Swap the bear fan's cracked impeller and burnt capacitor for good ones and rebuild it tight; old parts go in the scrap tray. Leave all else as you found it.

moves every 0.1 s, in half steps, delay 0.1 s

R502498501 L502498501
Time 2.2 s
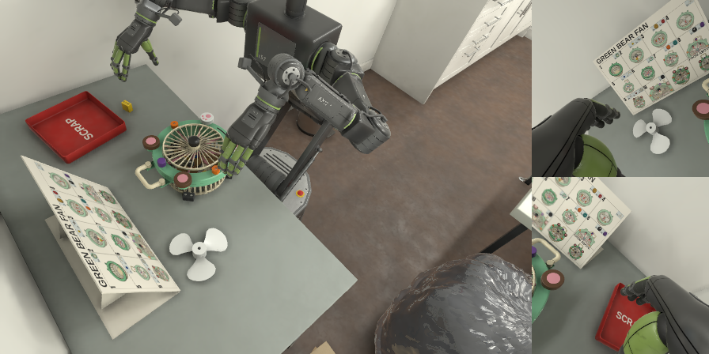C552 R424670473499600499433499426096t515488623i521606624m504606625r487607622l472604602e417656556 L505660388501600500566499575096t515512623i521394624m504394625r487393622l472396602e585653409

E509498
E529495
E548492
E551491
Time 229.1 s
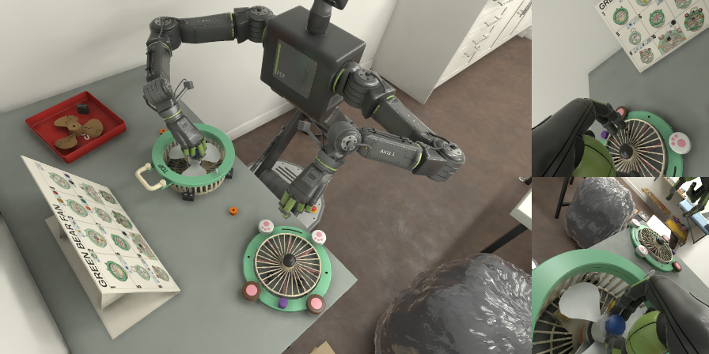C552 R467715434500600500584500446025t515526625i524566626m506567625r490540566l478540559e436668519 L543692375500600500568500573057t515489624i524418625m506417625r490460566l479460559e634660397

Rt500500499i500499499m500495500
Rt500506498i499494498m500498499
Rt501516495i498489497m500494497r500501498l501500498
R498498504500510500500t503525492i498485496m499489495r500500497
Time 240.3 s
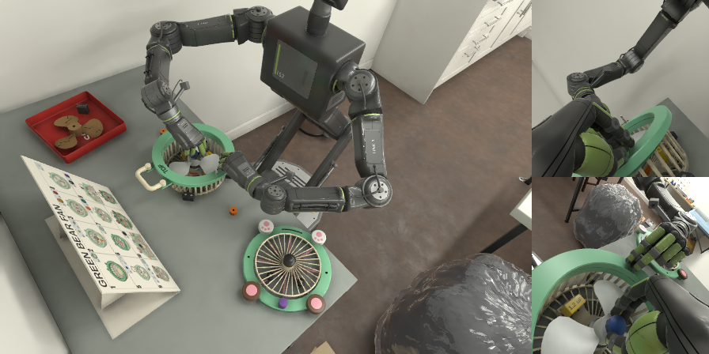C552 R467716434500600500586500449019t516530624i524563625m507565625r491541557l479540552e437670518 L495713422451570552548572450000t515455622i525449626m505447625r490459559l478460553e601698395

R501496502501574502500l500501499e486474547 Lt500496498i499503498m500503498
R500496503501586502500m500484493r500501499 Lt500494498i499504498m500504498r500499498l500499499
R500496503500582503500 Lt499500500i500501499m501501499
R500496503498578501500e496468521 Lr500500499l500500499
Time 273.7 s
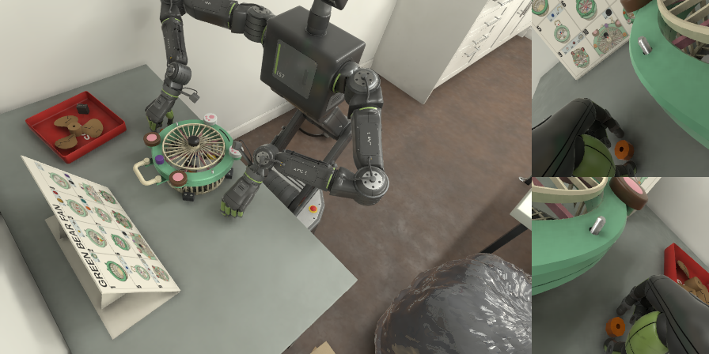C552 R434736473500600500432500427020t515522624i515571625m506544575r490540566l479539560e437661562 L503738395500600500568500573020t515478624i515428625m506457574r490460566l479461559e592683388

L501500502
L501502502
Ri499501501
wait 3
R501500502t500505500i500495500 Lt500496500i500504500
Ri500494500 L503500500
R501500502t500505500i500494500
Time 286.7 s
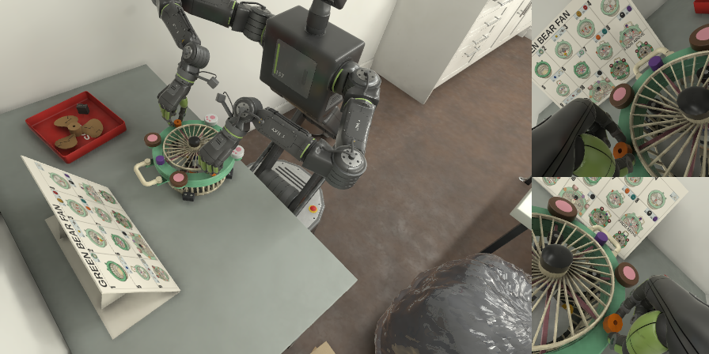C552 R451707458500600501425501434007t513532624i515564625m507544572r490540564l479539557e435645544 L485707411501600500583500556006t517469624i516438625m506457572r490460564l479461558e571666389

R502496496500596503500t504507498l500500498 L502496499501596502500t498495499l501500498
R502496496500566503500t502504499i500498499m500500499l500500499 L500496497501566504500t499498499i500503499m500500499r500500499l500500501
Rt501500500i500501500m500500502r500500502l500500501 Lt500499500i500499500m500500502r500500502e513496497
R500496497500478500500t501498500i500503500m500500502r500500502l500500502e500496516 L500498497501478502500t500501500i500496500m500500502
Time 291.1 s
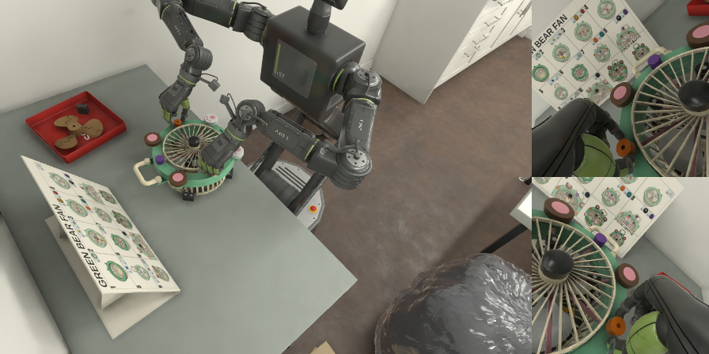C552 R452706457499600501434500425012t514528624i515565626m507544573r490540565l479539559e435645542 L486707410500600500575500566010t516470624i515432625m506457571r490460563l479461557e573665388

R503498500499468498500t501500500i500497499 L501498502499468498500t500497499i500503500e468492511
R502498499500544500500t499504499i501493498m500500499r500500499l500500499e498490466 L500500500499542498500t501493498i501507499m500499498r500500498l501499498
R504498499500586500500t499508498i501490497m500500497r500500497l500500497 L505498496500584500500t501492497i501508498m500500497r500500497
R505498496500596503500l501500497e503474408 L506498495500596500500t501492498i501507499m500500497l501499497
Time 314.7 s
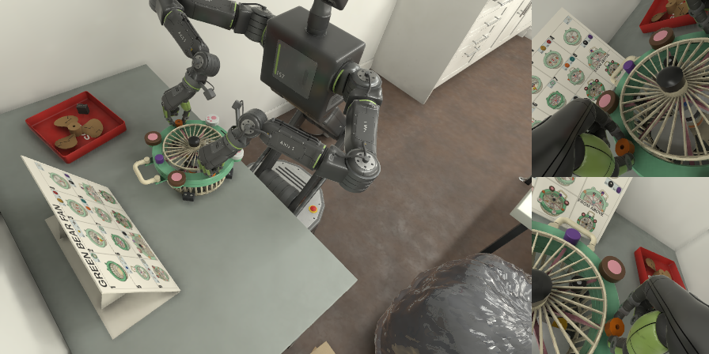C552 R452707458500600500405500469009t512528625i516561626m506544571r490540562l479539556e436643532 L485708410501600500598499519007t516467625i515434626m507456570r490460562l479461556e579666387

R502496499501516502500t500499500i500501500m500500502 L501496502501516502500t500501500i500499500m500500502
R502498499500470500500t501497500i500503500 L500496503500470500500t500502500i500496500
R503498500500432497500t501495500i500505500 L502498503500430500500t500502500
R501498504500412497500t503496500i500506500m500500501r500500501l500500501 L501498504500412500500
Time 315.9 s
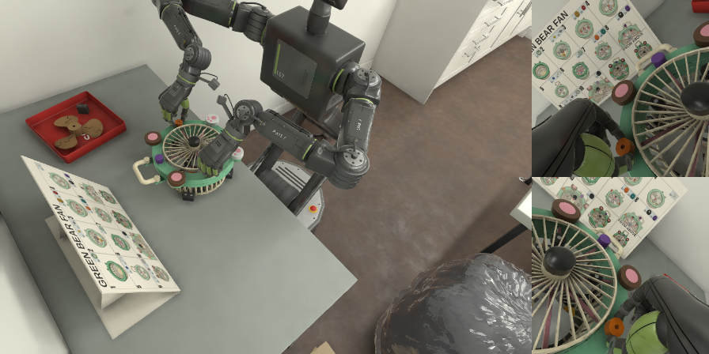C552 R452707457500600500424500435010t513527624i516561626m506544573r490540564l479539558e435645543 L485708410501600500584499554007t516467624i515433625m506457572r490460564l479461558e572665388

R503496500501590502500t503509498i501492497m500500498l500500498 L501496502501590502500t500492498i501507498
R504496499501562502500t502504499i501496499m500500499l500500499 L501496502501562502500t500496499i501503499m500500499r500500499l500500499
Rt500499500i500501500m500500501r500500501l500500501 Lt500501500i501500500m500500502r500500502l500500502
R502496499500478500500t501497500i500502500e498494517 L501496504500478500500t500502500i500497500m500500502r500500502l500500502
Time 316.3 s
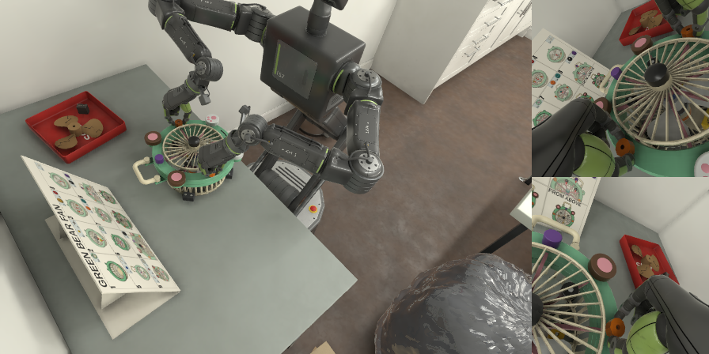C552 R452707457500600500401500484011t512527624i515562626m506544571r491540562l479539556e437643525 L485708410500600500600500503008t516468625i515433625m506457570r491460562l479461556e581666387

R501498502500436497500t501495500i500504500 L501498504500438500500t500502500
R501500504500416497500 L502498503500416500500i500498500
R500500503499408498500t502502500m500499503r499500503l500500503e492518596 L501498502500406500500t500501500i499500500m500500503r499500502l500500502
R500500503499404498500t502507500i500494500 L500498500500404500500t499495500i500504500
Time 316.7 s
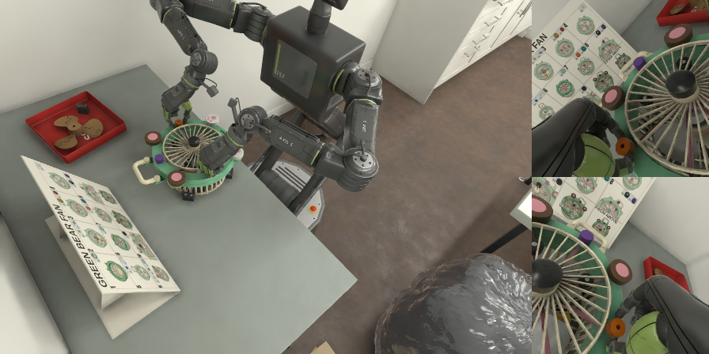C552 R452707457500600501419500441017t513522624i516565626m506544572r491540564l479539557e436644536 L485708410500600501588500548012t516470625i515430625m506457571r491460564l479461557e577665387

R501500502500404497500m500500502 L500500500499406498500i500499500e422494524
R503500500499454498500t501503500i500493500 L502500499499454498500t499495500
R503500500497530500500t501503499i501495498 L502498499499530498500t500498499i500502500
R504500499500578500500t500508498i501492497m500500498r500500498l500500498e499484434 L505500496499578498500t501494498i500508499m500500498r500499499l500500499
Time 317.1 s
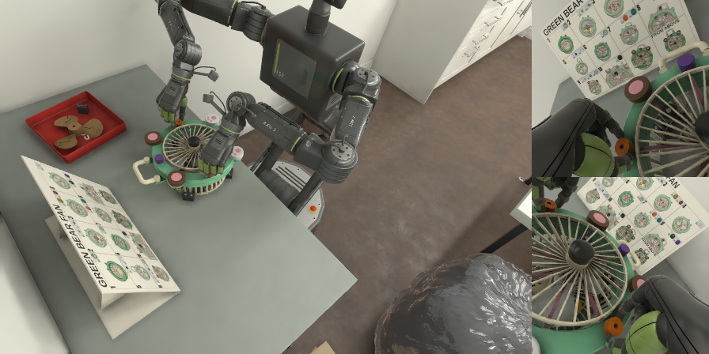C552 R452707458500600500452500412011t515527625i515562627m507544574r490540566l479539560e436647550 L484708410500600500559500581009t514467625i515430625m506457574r490460566l479461559e565664391

R504500499501596502500t501510498i502490497m500500497r500500497l501500497 L506498495498594501500t501492497i501510498m500500497r500500497l501500497
R504498499501596502500m500500497 L503498498498596501500m500500497e564504484
R504496499501594502500m500500497r500500497l501501497 L502498499500592500500t499492497m500500497r500500497l501499497
R503496500501570502500t502505499i500496498m500500499r500500499l500500499e514488425 L502496499501570502500t499496499i500504499m500500499r500499500l500499500
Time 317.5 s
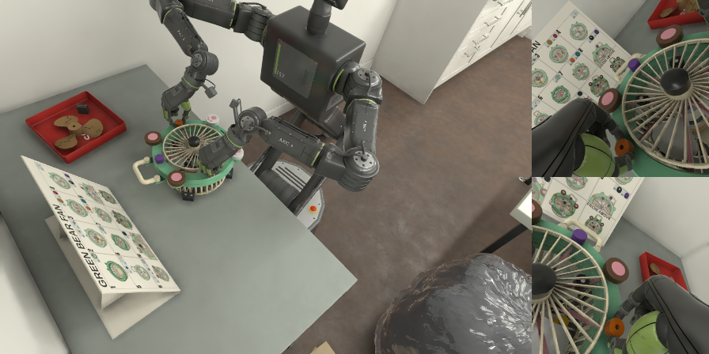C552 R452707458500600500407500462010t512527624i516561626m507544571r490540564l479539557e436643534 L485708410501600499597499525007t517467624i515433625m507456571r490460563l479461557e578665387

R503498498501532502500t501500500i499500500m500500502r500500501l500500501 Lt500499500i500499500m500500502r500500502l500500502
R502498499500488500500t501497500i499502500m500500502 L503496500500488503500t500502500i500497500m500500502r500500502l500500502
R502498499500446500500t502495500i500504500 L501498502500446500500i500497500l500501501
R500498503499420498500r500500501l500500501 L500498503502420499500
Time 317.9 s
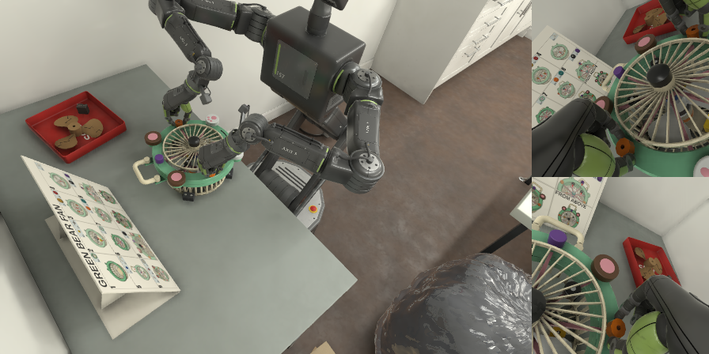C552 R452707457500600500404500473013t512525624i515563626m507544572r490540564l479540557e437642526 L485708409500600500599500514010t517469624i515431625m507457572r490460564l479460558e581665387

R501498504500408497500t501499500i500504500e492512596 L500498503500408500500t500504500i500501500m500500501r500500501e446488512
R500500503500406497500t502507500i500494500m500500502r500500502l500500502 L500498503499406498500t499496500i500503500m500500502r500500502l500500502
R501500502499406498500t502507500i500494500 L501498502499406498500
R501500502499442498500t502506500i501493500 L501500502500440500500t499496500i500504500
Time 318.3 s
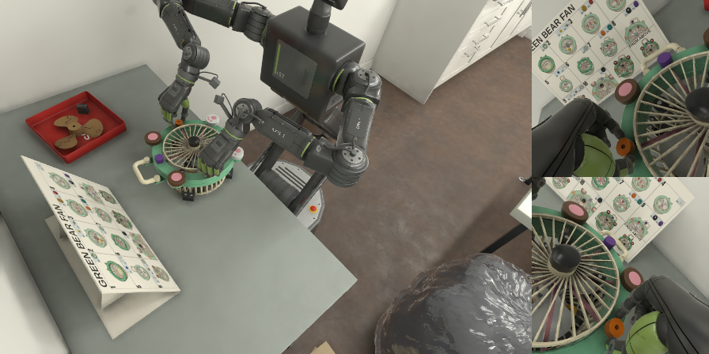C552 R452707457500600501442501418013t514525624i515563626m507544574r490540566l478539559e435645544 L485708410500600501568500573010t516469624i515431625m507457573r490460565l478461559e571664389

R501500502499516498500t500502500i501496499 L501500502500514500500t500501500i500504500
R504500499500572500500t499506498i501492497m500500498r500500498l501500499e498482443 L503500498499572498500t500497499i500502500e556496481
R506500498501594502500t499510497i501489496m500500497r500500497l501500497 L506498498498594501500t501492498i501506499m500500498r500500498l501500498
R504498499500596503500t502510497i501490497m500500497 L506496501498596501500t499490497i501507498m500500497r500500497
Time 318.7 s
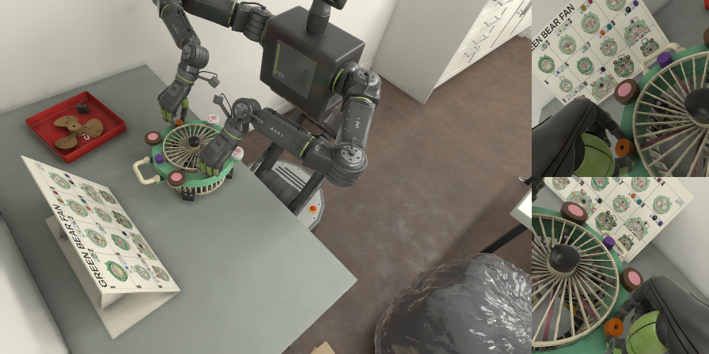C552 R452707457500600500429500430011t513526624i515561626m507544573r490540565l479539559e435646545 L485708410501600500580500560009t516469625i515432626m507457574r490460566l478461560e570664389

R503498500500594503500t504510498m500500497r500500497l501500497e511482402 L503498500500592500500t499490497i501508498m500500497r500500497l501499497
R503496500501578502500t503506499i501494498m500500499r500500499l500500499 L500496500501576502500t499495499i500505499m500500499r500500499l500500499
R504496499501542502500t500501500i500499500m500500501r500500501l500500501 L502496499500540503500t500499500i500501500m500500502r500500501l500500501
R503498498500498500500t500498500i500502500m500500502 L502496499500498503500t500502500i500497500r500500502
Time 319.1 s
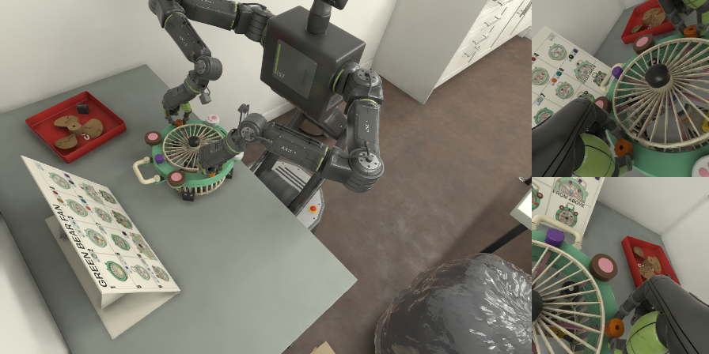C552 R452707458500600500402500483011t512527624i515561626m507544571r490540562l479540556e437642526 L485708410500600500600500505008t517468625i515433625m507457571r490460563l479461557e580665387

R502498499500452500500t501496500i500504500 L501498502500454500500t499503500i500496500
R501498502500422497500e490506577 L500498503502422499500l500500501
R501498504500410497500 L500498503500410500500
R500500503499406498500t503507500i500494500m499499502r500500502l500500502 L500498503500406500500t499495500i500505500m499500501r500500501l500500501
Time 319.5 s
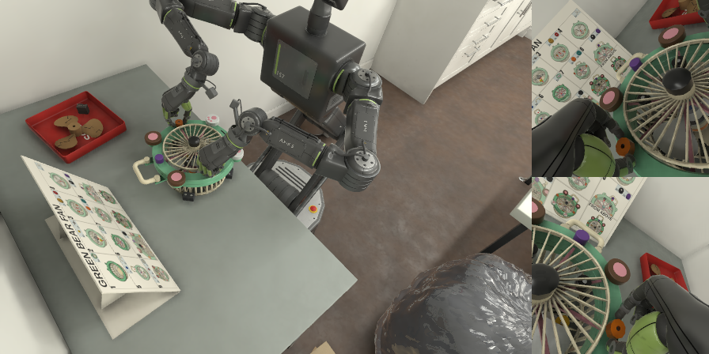C552 R453707457500600501416500446016t512523624i515565626m507544572r490540564l479540557e436643534 L485708410500600500591500542012t516470625i515429625m507457573r490460565l478461559e578664387

R500500503499406498500t503506500i500494500 L500498503500406500500i500505500e421488522
R501500502499430498500t502503500i500493499e503514559 L501498502499428498500t499495500i500505500
R501500502499500498500t501503499 L503498500499498498500t501497499i500503499
R503500500500564500500t500507498i502491497m500500498r500501498l501500499 L503500498499562498500t502493497i501507498m500500499r500500498l501500499
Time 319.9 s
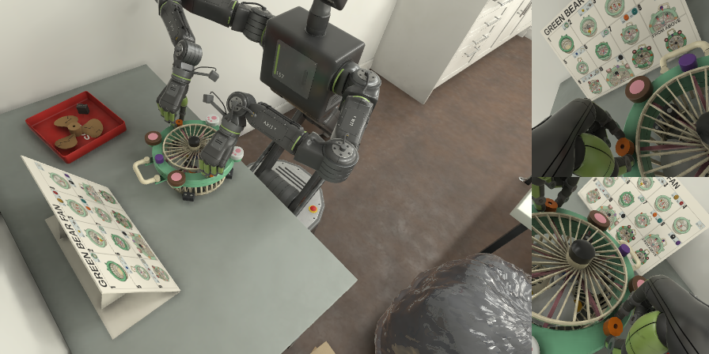C552 R452707458499600500456500410011t515526624i515562626m506543574r490540566l478539559e436647550 L485707410500600500556500583009t514468625i515431626m506457574r490460566l478461559e565663391

R506498498501592502500t500509498i502490497m500500497r500500497l501500497e499480416 L507500497500592500500t502492497i501508498m500500497r500500497l501500497
R506498498501596502500i501492497m500500497r500500497 L506498498500598500500t500490497
R504498499500594503500t505509499m500500497r500500497l501500497e511480399 L503498500500596500500m500500497r500500497l501500497
R504496499500584503500t504506499i500495498l500500499 L501496502500584503500t499494499i501505499l500500499
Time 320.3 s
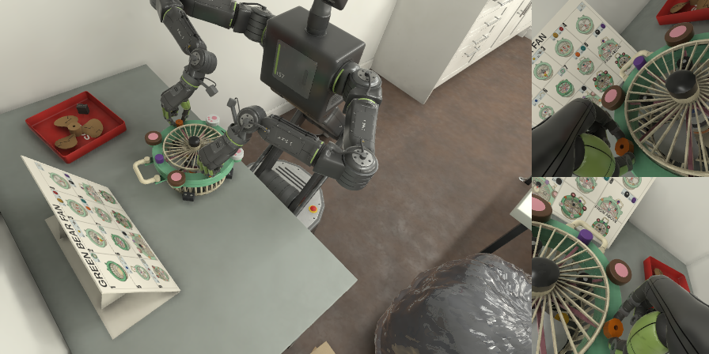C552 R452707458500600500411500455010t510527624i516559625m506543571r490540563l479540557e436644536 L485708410501600500595499532007t517467624i515433625m506457571r490460563l479461557e577664387

R505496496500550503500t502502500i501499500m500500501r500500501l500500501 L500496500501548504500t500499500i500502500m500500501r500500501l500500501
R503496495500508500500t501498500i501501500 L500498500501506502500t500501500i500498500
R502496496499460498500t502496500i500503500 L501498502502458499500t500502500e487514503
R502498499499424498500t502496500 L501498502500424500500i500498500
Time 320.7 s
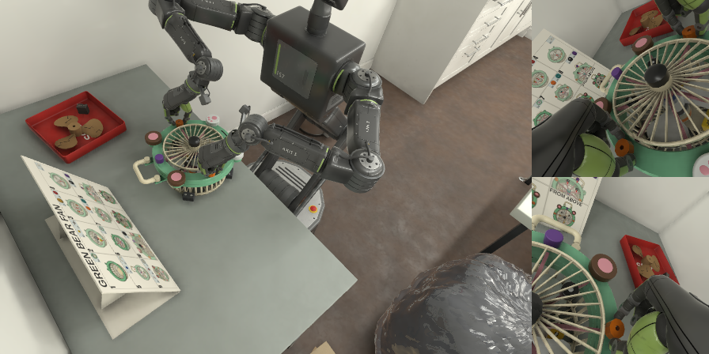C552 R452707457500600500403500477013t509525624i516561626m506544572r490540563l479540557e437642526 L485708410500600500600500509009t517469625i515432625m506457571r490460563l479461557e581665386

R500500503499408498500 L500498503500408500500
R501500504500406497500t505507500i500496500m500500502r500500503l500499503e495518596 L500498503500404500500t498495500m500500503r500500503l500500502
R501498504500406497500t504506500 L501498502500404500500
R501498502499414498500t503503500i500496500l500500502 L503498500499414498500t498495500
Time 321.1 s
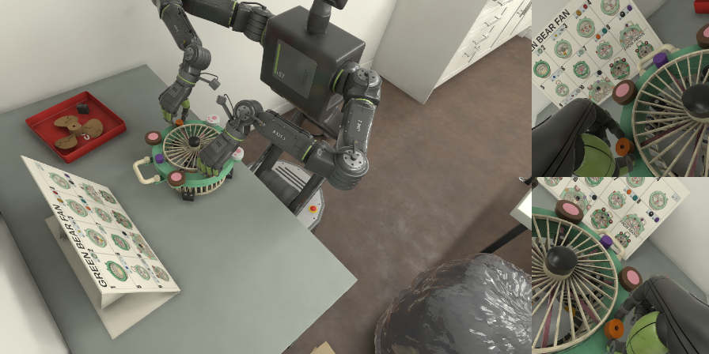C552 R452707457500600501438501421013t513524624i516561625m506543573r490540565l479539559e435645543 L485708410500600501572500569009t516468625i515430625m506457573r490460565l479461558e572666389

R500500500497450500500t500503500i500497499 L502498499499448498500t500498499i500502500
R502500499499484498500t500506499i501493498m500500498r500500498l500501498 L502498499t501494498i500507499m500500498r500499498l500500499
Rt500509498i502492497m500500497r500500497l501500497 L504498499498496501500t502491497i501509498m500500497r500500497l501500497
Rm500500497r500500497l501500497 Lm500500497r500500497
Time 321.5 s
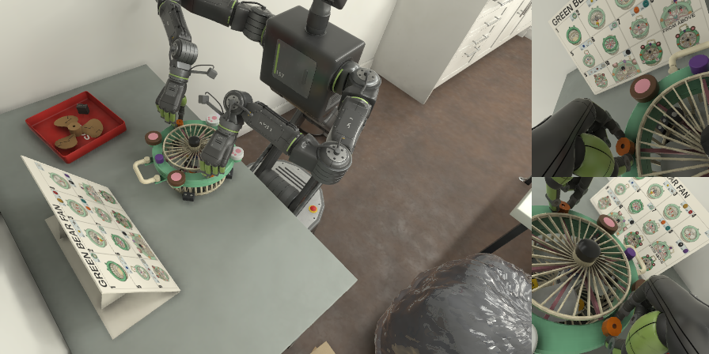C552 R452707457500600500466500406011t515526624i516560625m506544573r490540565l478539559e436648552 L485708410500600500547500588008t514467625i515432625m506457573r490460565l479461559e562666392

Rt500509498i501491497m500500497r500500497l501501497 L503498500m500500497r500500497l501499497
R506498501500508500500m500500497r500500497l501500498 L502498499499508498500t501495499i500503500m500500497r500500497
R507498502500542500500m500500497r500500497l500500498e499486473 L502498499500540500500m500500497r500500497l500500498e531494488
R510498503501574502500i501492498m500500497r500500497l500500498 L499498498500574500500m500499498r500499498l500500499
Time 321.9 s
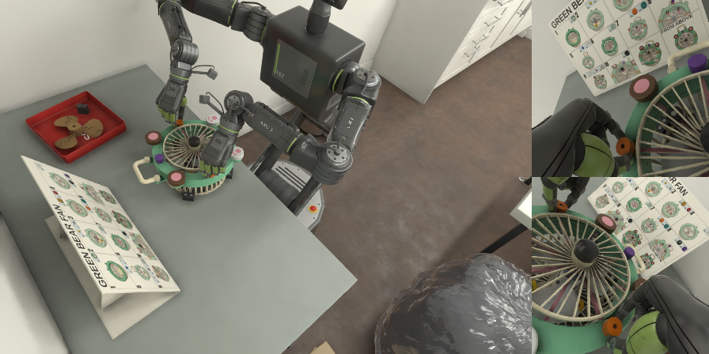C552 R452707457500600500460500408009t513527624i516559625m506544569r490540561l479540555e436648552 L485708410500600500552500585008t514467625i516432625m506457569r490460561l479460555e562666392

R508498501501590502500t503508499m500500497l500500498 L502498496500590500500i500504499
R507498499500596503500m500500497r500501497l500501498e504478402 L503498498501596502500t500493498i500505499
R504498499501596504500t505508498m500500497l500501498 L503498500501596502500m500500499r499499499l500499499
R505496496501588504500t505507499i501493498 L503498500500588503500t499494498i501505499
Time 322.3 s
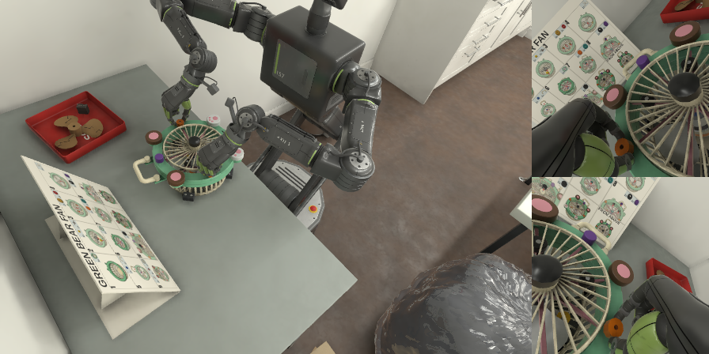C552 R453707458500600500412500453009t510527624i516560625m506544565r490540558l479540553e436644537 L485708410501600500594499535008t515467625i515433625m506456567r490459560l479460554e576667388

R505496496501556502500t502502499i500497499m500500501r500500501l500499500 L500496500501554504500t500498500i501502500r500500499l500501500
R503496495500516500500t501499500i500501500l500499501 L500496500501514502500t500501500i500499500m500500501r501501501l500501501
R503498498500470500500t502497500i500502500r500499501e498496522 L501498502500470500500t501503500i500496500m500500501
R502498499499432498500t502495500i500504499 L501498502500432500500i500496500
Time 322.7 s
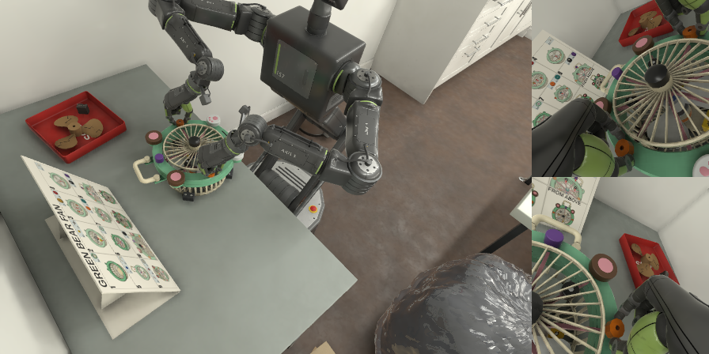C552 R453707458500600500402500480012t509526624i515562626m506544566r491540558l478540552e437643525 L485708410500600500600500507010t515469625i515432626m506456567r491459560l478460554e580668387

R501498502499414498500 L501498502500412500500t500502500i500498500e459486507
R500500503499408498500t505505501i500496500m500499508r499500507l501499506 L500498503500406500500t500496500i500504500m500501507r499500506l501501505
R500500503499406498500i500497501r499500508l501499507e498520594 L500498503500404500500t500494500i500506500
R500498503499410498500i500497500 L500500500499410498500i500506500m500500505
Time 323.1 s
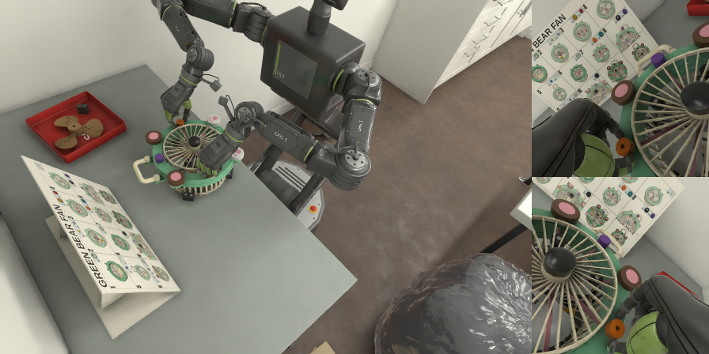C552 R453707457500600500434500425013t513524624i515562625m506543570r490539562l479539556e435645541 L485708410500600501575500566010t515469625i515431626m506457571r490460564l479461557e573666388

R501500502499468498500t501501500i501496500 L502500499499470498500t500498499i500503499l500500501
R500500500500544500500t499506498i501494498r500501500 L503500500499544498500t501494497i500506498m500499499r500500499l500500499
R503500498501586502500t499511497i501490497m500500497r500500497l500500498e498478424 L506498498500584500500t502490496i501509497m500500497r500500497l500500497e567500478
R506498498500598503500t500512497l501500497 L506498498500596500500t501490497l501500497
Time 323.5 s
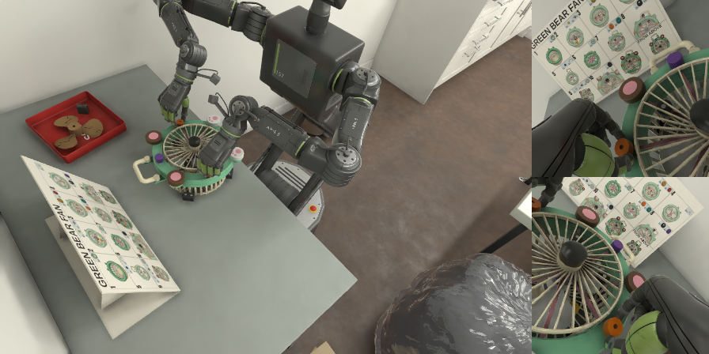C552 R453707458500600500437500422011t514525625i516560625m506543574r490540566l479539560e435646547 L484708410501600500573500568008t515467624i515433625m506456573r490460565l479461559e568666390

R503498500500596503500t503512498i501493498m500500497r500500497 L503496500498594501500t500491498m500500497r500500497
R500496500500592503500t505510498i501493498m500500498r500500498l501500498e514484402 L501496502500590503500t499492498i501508498m500500498l501500498
R502496499501564502500t503504499i501497499m500500499r500500499l500501500 L501496502501562502500t500496499i501503499m500500499l500500499
Rt501499500i500501500m500500501r500500501l499500501 Lt501500500i500499500m500500502r500500501l500500501
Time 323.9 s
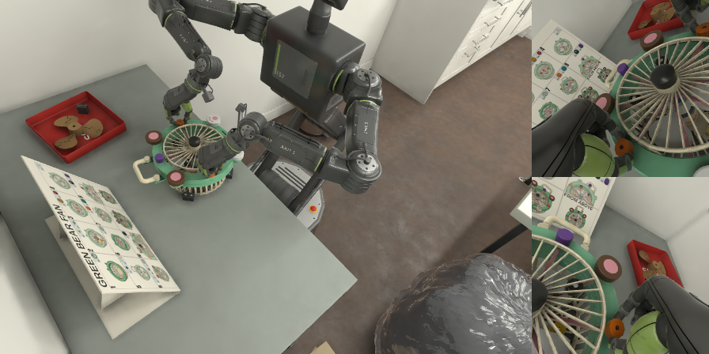C552 R453707458500600500402500478010t511527624i516560625m507543570r490540563l479539556e437642528 L485708409500600500600500508007t516467624i515433625m507456570r490460562l479461556e580667387

R501498502500480500500t500497500i499502500 L500496503501478502500t501502500i500497500m500500502
R501498502500440500500t500496500i499503500 L500498503500438500500l500500501
R500498503499416498500 L501498504500416500500i500499500
R500500503499408498500t503502500i500501500m500500503r500500502l501500502e492516596 L500498503500408500500t499499500m500500503r500500503l500500502e443488512
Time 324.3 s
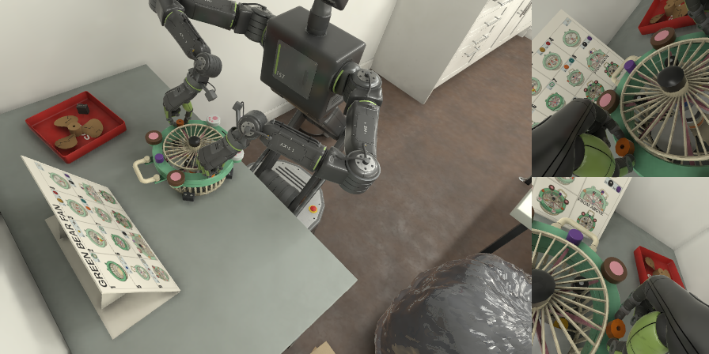C552 R453707457500600500411500455015t511523624i515563625m507543571r490540564l478539557e436643531 L485708409500600500595500532011t516469624i515431625m507456572r490460563l479461557e579667387

R500500503500406497500t504507500i501495500 L500498500499404498500t499495500i500504500l500500503
R501500502500406497500 L502498499499404498500i500499500
R501500502499456498500t502501500i501495500 L502498499500454500500t499500500i500499500
R501500502497532500500t499504499i500497499e499492483 L502500499499528498500t501496498i501504499m500500499r500500499l500500499
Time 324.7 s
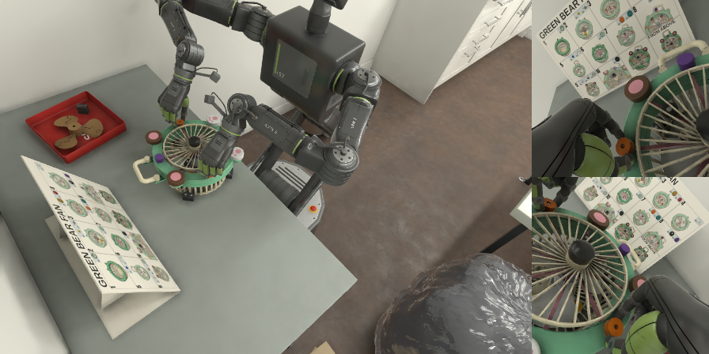C552 R453707458499600500457500410011t516526625i516561626m507543574r490540566l479539559e435647549 L484708410500600501556500583008t515467625i515431625m507457575r490460566l479461560e566665391

R504500499500580500500t499509498i501493497m500500497r500501498l500501498 L505500496499578498500t501492497i501509498m500500497r500500497l501500497
R504500499501596502500t500510498i501492497r500500497l501500497 L506498498498594501500e569502481
R502498499501596502500t502511498i501491497m500500497r500500497l501500497 L504496499500596503500m500500497r500500497l501499497
R502498499501594502500m500500497r500500497l501500497e513482400 L503496500501592502500m500500497r500500497
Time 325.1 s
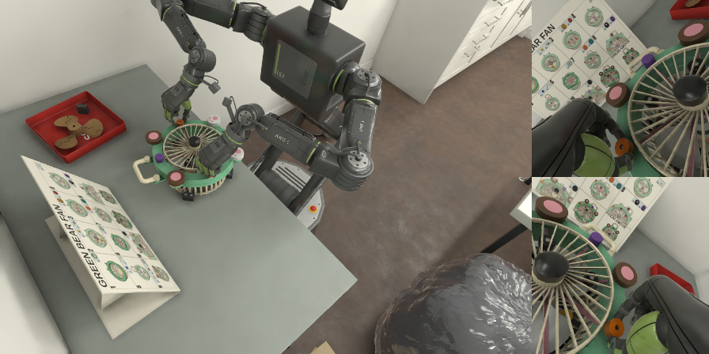C552 R453707458500600500416500446010t512527624i516560625m507544572r490540563l479539557e435644539 L485708410501600500591499541007t516467624i515433625m507456572r490460563l479461557e574666388

R503496500501572504500t502505499i500496499m500500499r500500499l500501500 L500496500500570503500t500496499i501503499m500500499r500500499l500500499
Rt501500500i501500500m500500501r500500502l500500501 L500496500500532503500t501500500i501500500m500500502r500500502l500501501
R502498499500488500500t501498500i500502500m500500502r500500502 L501496502500486500500t500501500i500498500m500500502r500500502
R500498500500446497500t501496500i500503500l500500501 L501498502500444500500
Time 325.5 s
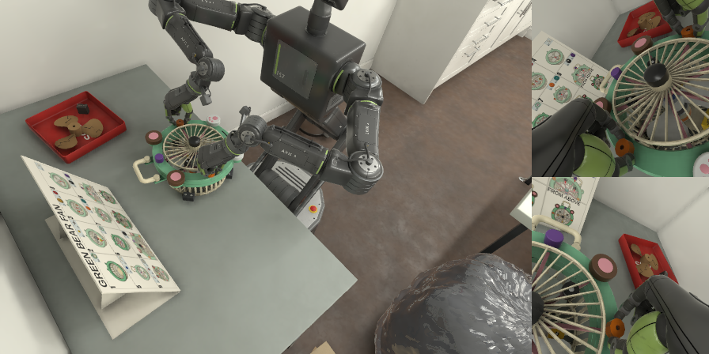C552 R453707458499600500402499482011t511526624i516561626m507544571r490540563l479539557e437642525 L485708409500600500600500504009t517468624i516432625m507456571r490460563l479461556e581667387

R500498503500420497500 L501498504500418500500
R500500503499410498500e491516594 L500498503500408500500i500501500e448488511
R500500503499406498500t503507500i500495500m499500502r500500503l500500502 L498498501500406500500t499496500i500502501m499500502r500500503l500500503
R502500503499406498500t503507500i500495500 L500498500500406500500t499499500i500499501
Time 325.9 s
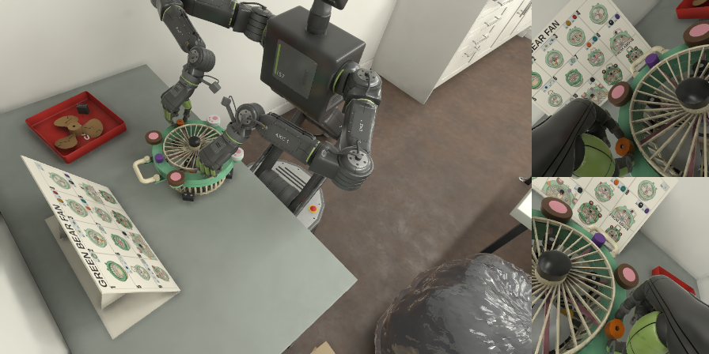C552 R453707457500600501429500430016t512523624i516564625m507544572r490540564l479539557e435644540 L485708410500600500580500560010t516469624i515431625m507456572r490460563l479461557e574665388

R501500502499442498500t502506500i500495500r500500502 L503500500499440498500t500495498i500503499m500500501r500500501l500499501
R501500502499514498500i500496499e501496492 L503500500499514498500t501492497i501506498m500500497r500500497l501500497
R504500499500572500500t499507498i501492497m500500498r500501498l500500499 L503500498499572498500t501493498l501500497e555496482
R506500498501594502500t499509497i501491496m500500497r500500497l501500497 L506498498500592500500t501493498i501506499m500500497r500500497l501500497
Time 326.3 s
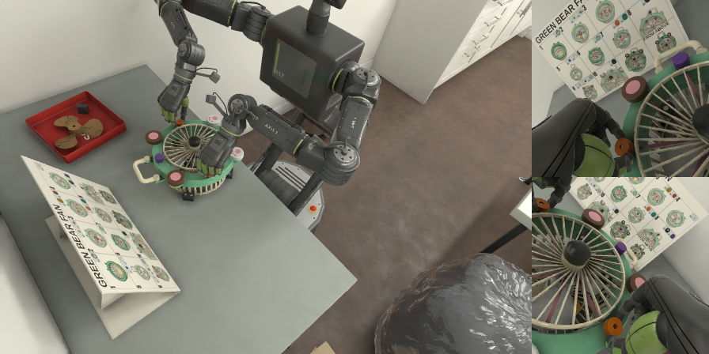C552 R453707458500600500443500418011t515526625i515561626m506544574r490540566l479539559e435646549 L484708410500600500568500573007t515467624i516432625m506456572r490460564l479461557e567665390

R502500499501598502500t501511497i502490497r500500497 L504498499500596500500t500493498m500500497r500500497l501500497
R502498499500596503500t504511498m500500497r500500497l501501497e511482399 L501498502501594502500m500500497
R503496500500580503500t503507499i501495499m500500499r500500499l500500499 L501496502500578503500t499496499i500504499m500500499r500500499l500500499
R504496499501542502500t501501500i499500500m500500501r500500501l500500501 L500496500500540503500t500499500i500501500m500500502r500500501l500500501
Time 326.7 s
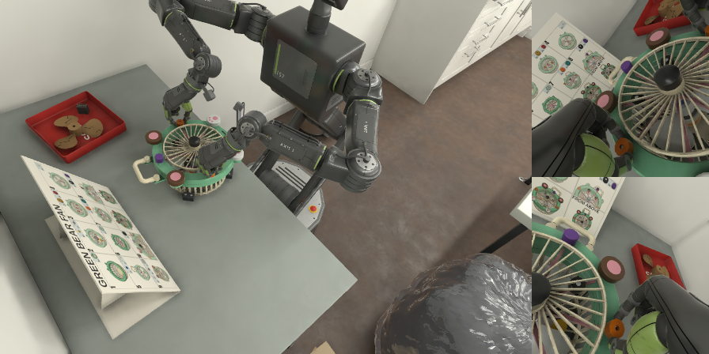C552 R453707458500600500404500473010t511527624i516560625m506544570r490540562l479540556e436643530 L485708409501600500599499513007t515467624i516432625m506456568r491460561l480461554e579666387

R502498499500498500500t501498500i499502500r500500502 L500496503501496502500t501500500i500499500r500500502
R500498500500454500500t501496500i499503499 L500498503500452500500
R501498502500424500500l500500501e489508576 L501498504500422500500l500500501
R501500504500412497500 L500498503500410500500
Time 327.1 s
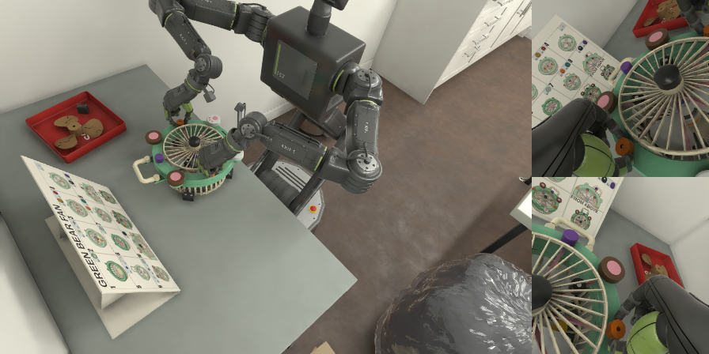C552 R453707457500600500408500461014t511524624i515562625m506544572r490540564l479540557e436643529 L485708409500600500597500526009t516468624i516431625m506457570r491460562l479461555e580666387

R500500503500406497500t504507500i500497500m500499503r500500502l500499502 L500498503500406500500t499502500i499498500m500500504r499499504l500500504e436490516
R500500503499406498500t504507500i500498501 L500498500500404500500t500497500i500503500r499499503l500500503
R501498502498430497500t503506500i500497501m500500502 L502498499499426498500t500493498i501508499m500500499r500499499l500499500
R501500502499500498500t500503499i500499499e501500504 L503500500499498498500r500500497l501500497
